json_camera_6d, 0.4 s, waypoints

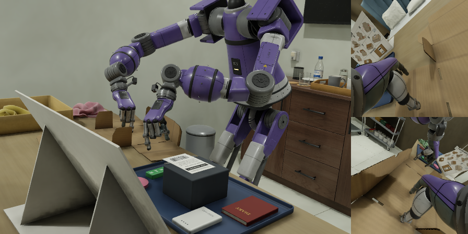R -186 35 1433, -5 97 25, 47 25 -85, 44, tips 13 7 126, 15 89 128, 6 44 65, -10 42 58. L -58 80 1211, 15 96 22, 60 -27 76, 55, tips 15 1 124, 15 -94 126, 6 -43 74, -10 -40 66. Base. Camera 417, 4 -97 -25
{"right": {"position": [-0.186, 0.035, 1.433], "rotation": [0.883, -0.071, 0.465, 0.467, 0.246, -0.849], "gripper": 0.044, "thumb": [0.013, 0.007, 0.126], "index": [0.015, 0.089, 0.128], "middle": [0.006, 0.044, 0.065], "ring": [-0.010, 0.042, 0.058]}, "left": {"position": [-0.058, 0.080, 1.211], "rotation": [-0.788, -0.014, 0.616, 0.597, -0.266, 0.757], "gripper": 0.055, "thumb": [0.015, 0.001, 0.124], "index": [0.015, -0.094, 0.126], "middle": [0.006, -0.043, 0.074], "ring": [-0.010, -0.040, 0.066]}, "base": [0.000, 0.000, 0.000]}

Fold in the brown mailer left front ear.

{"right": {"position": [-0.186, 0.047, 1.442], "rotation": [0.882, -0.080, 0.464, 0.469, 0.240, -0.850], "gripper": 0.045, "thumb": [0.015, 0.005, 0.127], "index": [0.015, 0.088, 0.127], "middle": [0.006, 0.044, 0.067], "ring": [-0.010, 0.041, 0.059]}, "left": {"position": [-0.060, 0.083, 1.212], "rotation": [-0.789, -0.010, 0.614, 0.595, -0.260, 0.760], "gripper": 0.055, "thumb": [0.016, 0.001, 0.124], "index": [0.015, -0.094, 0.125], "middle": [0.006, -0.043, 0.074], "ring": [-0.010, -0.040, 0.066]}, "base": [0.000, 0.000, 0.000]}
